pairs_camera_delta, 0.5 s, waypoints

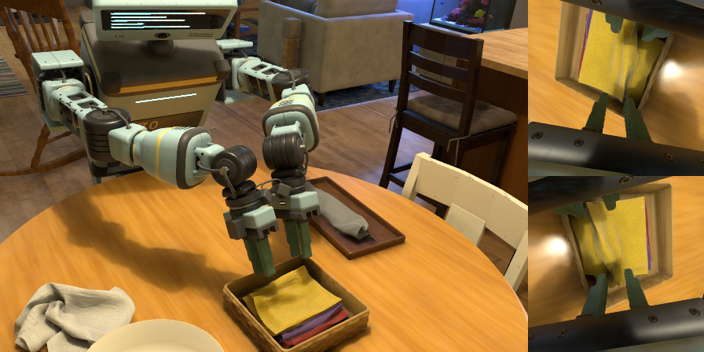R -1 179 1010, 27 95 15, 57 -3 -82, 26. L 75 154 1067, 17 98 9, -58 2 82, 26. Base. Camera 717, 5 -88 -47

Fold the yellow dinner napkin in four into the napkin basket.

R: position x=-15 y=-58 z=-4 rotation rx=+2.8 ry=+2.1 rz=+3.1 | L: position x=-11 y=-55 z=-9 rotation rx=+2.4 ry=+2.4 rz=+3.4 | base forward=+0 left=+0 turn_left=+0.0
